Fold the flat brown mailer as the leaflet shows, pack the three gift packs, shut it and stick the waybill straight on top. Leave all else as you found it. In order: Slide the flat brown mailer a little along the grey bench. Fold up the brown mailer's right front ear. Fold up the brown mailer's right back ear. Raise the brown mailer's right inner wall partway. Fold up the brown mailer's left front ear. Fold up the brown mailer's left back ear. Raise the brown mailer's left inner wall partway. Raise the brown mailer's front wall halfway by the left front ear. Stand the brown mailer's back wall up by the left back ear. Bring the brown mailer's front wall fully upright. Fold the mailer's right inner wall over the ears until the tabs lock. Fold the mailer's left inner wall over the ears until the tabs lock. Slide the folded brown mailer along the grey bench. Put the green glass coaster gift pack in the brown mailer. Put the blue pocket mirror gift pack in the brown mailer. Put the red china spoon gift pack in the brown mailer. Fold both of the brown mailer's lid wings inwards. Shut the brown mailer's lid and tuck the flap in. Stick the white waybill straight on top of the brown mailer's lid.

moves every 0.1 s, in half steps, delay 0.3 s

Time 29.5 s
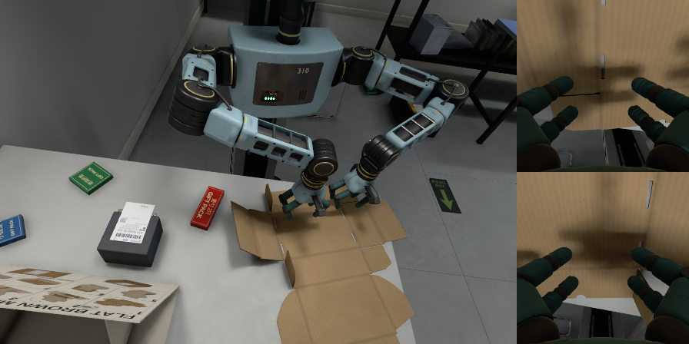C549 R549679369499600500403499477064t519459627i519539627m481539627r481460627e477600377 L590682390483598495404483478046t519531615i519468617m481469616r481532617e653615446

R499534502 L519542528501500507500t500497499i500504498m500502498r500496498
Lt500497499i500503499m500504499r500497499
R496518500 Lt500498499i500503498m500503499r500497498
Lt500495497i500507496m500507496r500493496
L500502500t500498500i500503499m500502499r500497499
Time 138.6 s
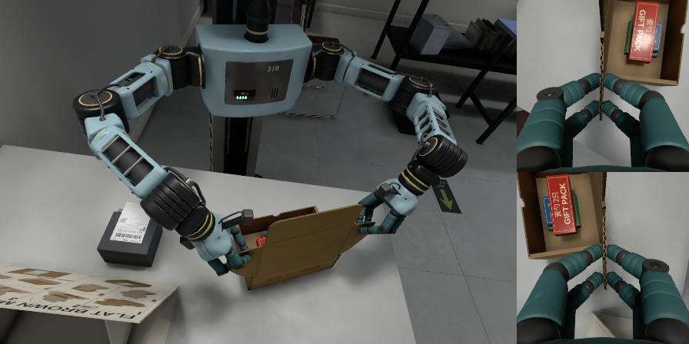C549 R504644319551586498507494400000t519493632i519509632m481510632r481494632e425607377 L577644341459586470451507587000t518506630i519492630m481492631r481505631e620610431

R511500538504582493500m500472484 L469498524499418506500
R517500536504582493500i500479488m500473485 L466498520499418506500
R520498534503582495500 L464498517499416506500
R524498531503582495500 L462498511499416506500
R529498527503582495500 L461498509499416506500
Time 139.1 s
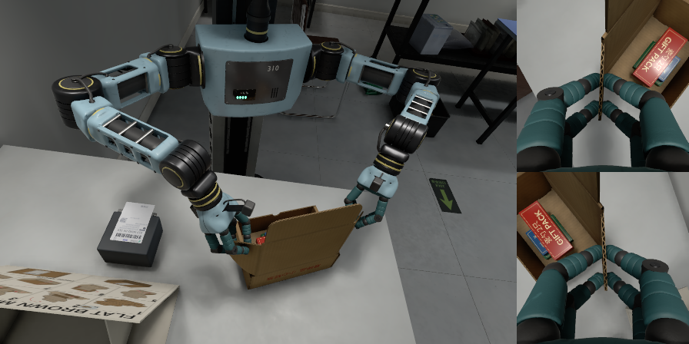C549 R505645325545585472454495411000t518495631i519508631m481509632r481496631e415603382 L572645346478585452413505549000t518505630i519492630m481492631r481505631e624607437

R531498523503582495500 L461498504499416506500e455474444
R532498520503582495500 L462498500499416506500e444472436
R534498516502584496500e582466474 L462496495498416504500
R534498514500580496500 L463498493496422503500
R522504519489558494500 L471502503487444500500
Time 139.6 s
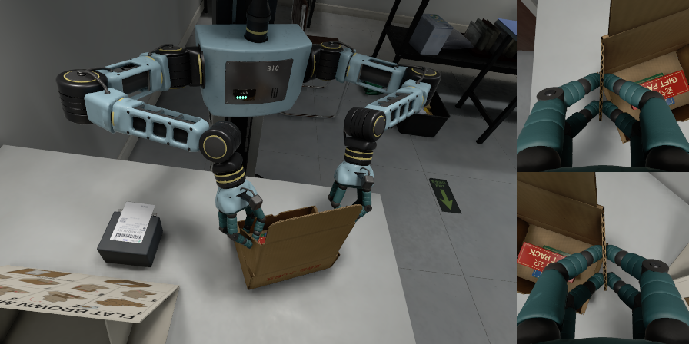C549 R510645330526585454414499449000t518495631i519508631m481509632r481496631e422598379 L566645347504585447400501493000t518505630i519492630m481492631r481505631e618603429

R508510527479534493500 L479510518478468495500
R498516533468516492500 L485516528470486493500
R492520536465506493500 L486520534466496491500
R490524535464502492500 L488522535465500490500
R489526533464500492500 L491524534465502488500
